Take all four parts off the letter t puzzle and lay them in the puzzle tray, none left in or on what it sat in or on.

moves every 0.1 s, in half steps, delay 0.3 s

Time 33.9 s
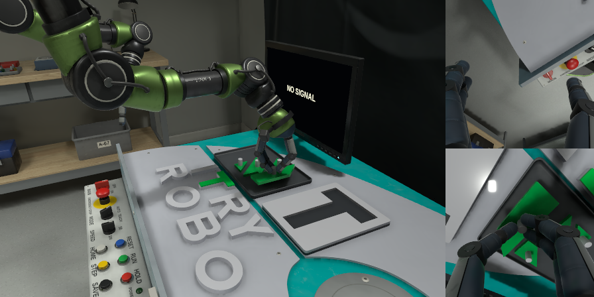C525 R529602436500600500408500540004t500489645i512510646m488511647e444531393 L427583499500600500468500405126t500575645i512426647m488426647e371504460

R497524498
R498520499
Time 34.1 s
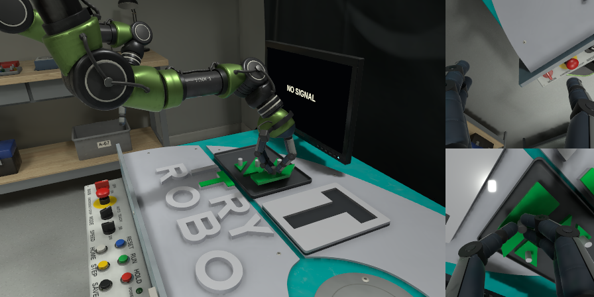C525 R529602436500600500408500540004t500489645i512510646m488511647e444531393 L427583499500600500468500405126t500575645i512426647m488426647e371504460

R498514499i500499500
hold
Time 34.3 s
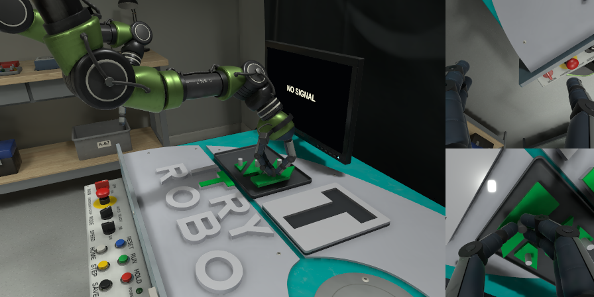C525 R529604436500600500408500540004t500489645i512510646m488511647e444531393 L427583499500600500468500405126t500575645i512426647m488426647e371504460

R498502499
hold
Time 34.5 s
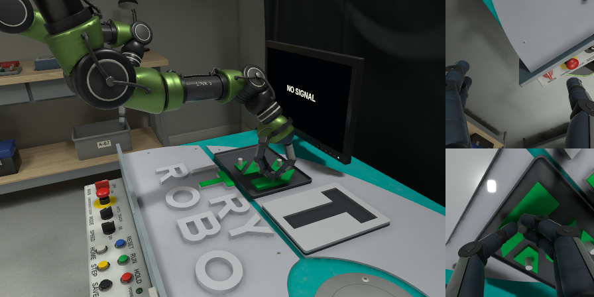C525 R529606436500600500408500540003t500489645i512509646m488511647e445531393 L427583499500600500468500405126t500575645i512426647m488426647e371504460

hold
hold
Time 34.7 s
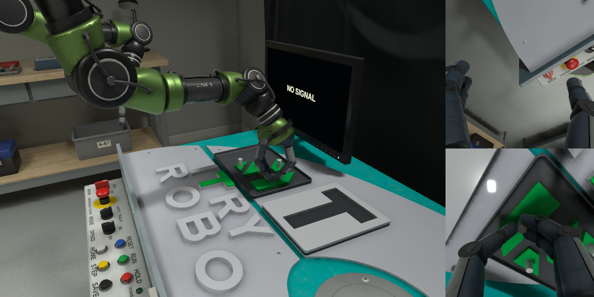C525 R529608436500600500408500540003t500489645i512509646m488511646e445531393 L427583499500600500468500405126t500575645i512426647m488426647e371504460

hold
Rm500498500
R496500500t500501500m500499500
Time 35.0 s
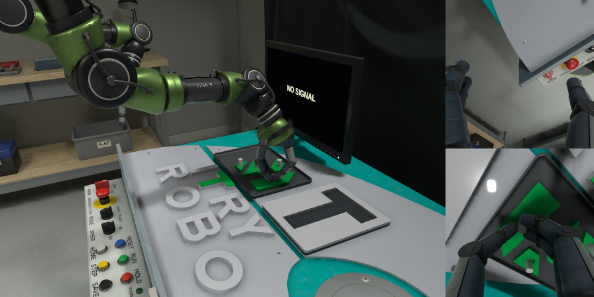C525 R529608436500600500408500540003t500489645i512509646m488511647e445531393 L427583499500600500468500405126t500575645i512426647m488426647e371504460

Rt500499500i500501500m500501500
R497496498t500497500i500503500m500503500
R498488499t500496500i500505500m500504500
R498474499t500494500i500508500m500506500
R498458499t500486501i500515501m500514500
R497444498t500479501i500521501m500520500
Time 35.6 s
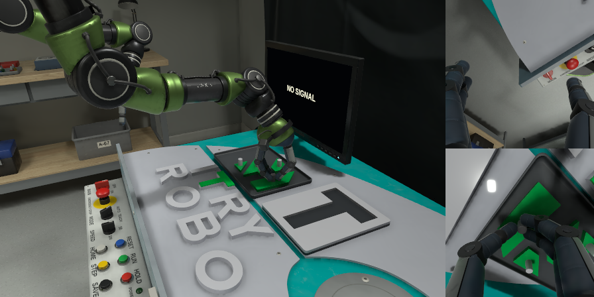C525 R529608436500600500408500540004t500489645i512509646m488511647e445531393 L427583499500600500468500405126t500575645i512426647m488426647e371504460

R489436495
R476432489
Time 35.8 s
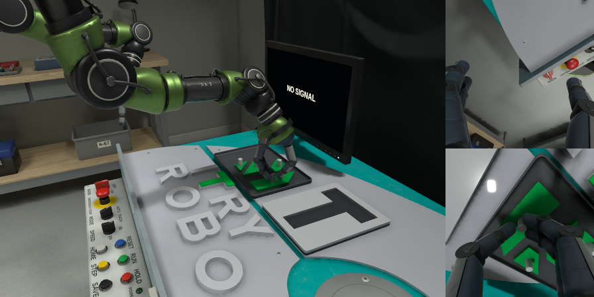C525 R529607436500600500408500540009t500486645i512512646m488514647e445531393 L427583499500600500468500405126t500575645i512426647m488426647e371504460

R457434482
R446434477
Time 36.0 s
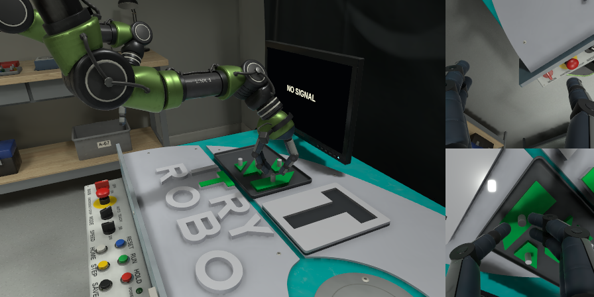C525 R529602436500600500408500540030t500476646i512523647m488523647e444531392 L427583499500600500468500405126t500575645i512426647m488426647e371504460

R436438474
R436440474
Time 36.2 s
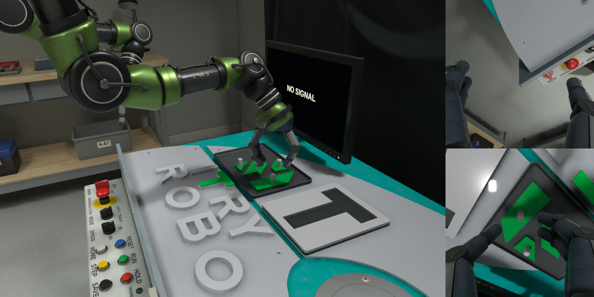C525 R528597436500600500408500540049t500466646i512532647m488533647e442532391 L427583499500600500468500405126t500575645i512426647m488426647e371504460

R446450477
R461462483
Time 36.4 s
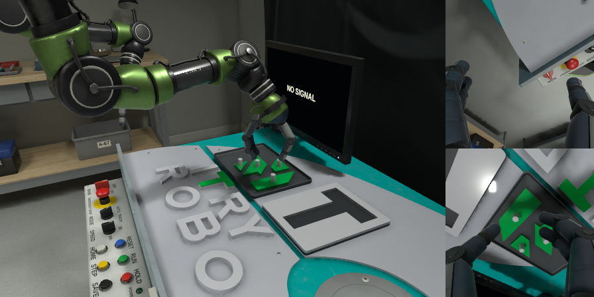C525 R523591434500600500408500540052t500465646i512534647m488534647e438533388 L427583499500600500468500405126t500575645i512426647m488426647e371504460

R478478491
R489490495
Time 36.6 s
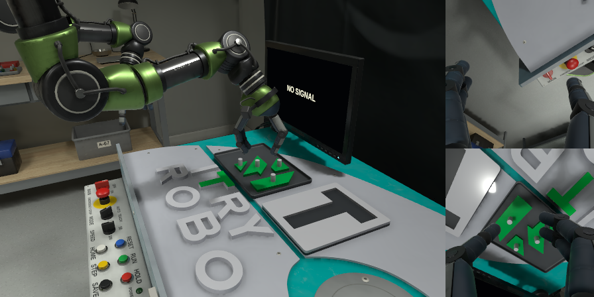C525 R519587432500600500408500540052t500465646i512534647m488534647e433534385 L427583499500600500468500405126t500575645i512426647m488426647e371504460

hold
hold
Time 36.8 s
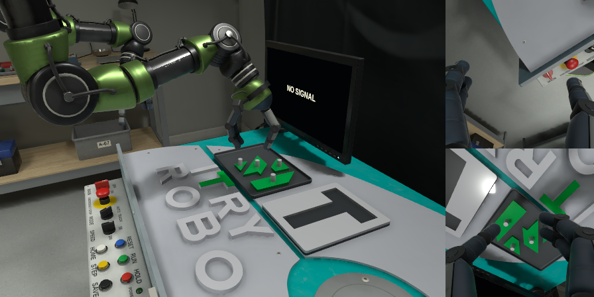C525 R514582430500600500408500540052t500465646i512534647m488534647e430534383 L427583499500600500468500405126t500575645i512426647m488426647e371504460

hold
hold
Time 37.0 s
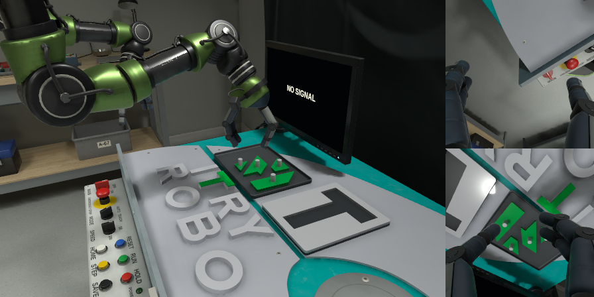C525 R513581430500600500408500540052t500465646i512534647m488534647e429534382 L427583499500600500468500405126t500575645i512426647m488426647e371503460

hold
hold
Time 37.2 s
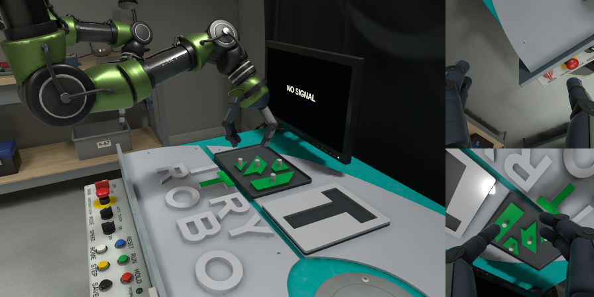C525 R513581430500600500408500540052t500465646i512534647m488534647e429534382 L427583499500600500468500405126t500575645i512426647m488426647e371504460

hold
hold
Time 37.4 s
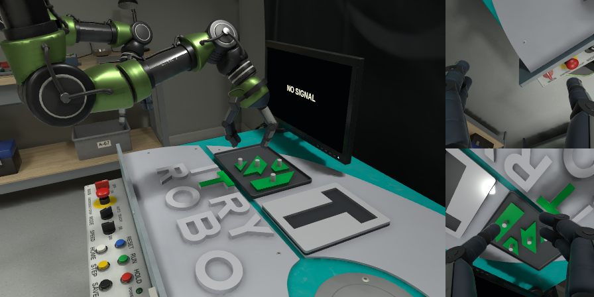C525 R513581430500600500408500540052t500465646i512534647m488534647e429534382 L427583499500600500468500405126t500575645i512426647m488426647e371504460

hold
hold
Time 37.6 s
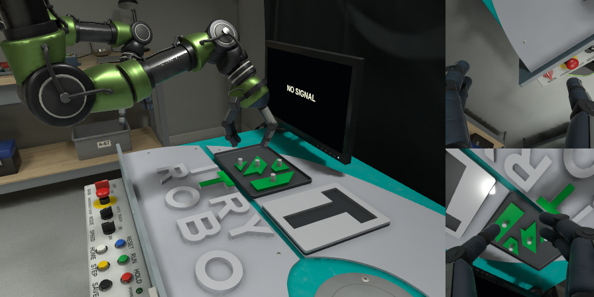C525 R513581430500600500408500540052t500465646i512534647m488534647e429534382 L427583499500600500468500405126t500575645i512426647m488426647e371504460

hold
hold
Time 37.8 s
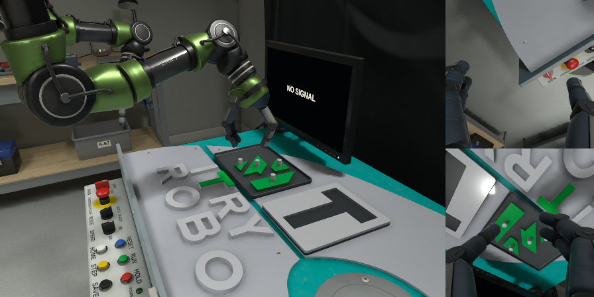C525 R513581430500600500408500540052t500465646i512534647m488534647e429534382 L427583499500600500468500405126t500575645i512426647m488426647e371504460

done
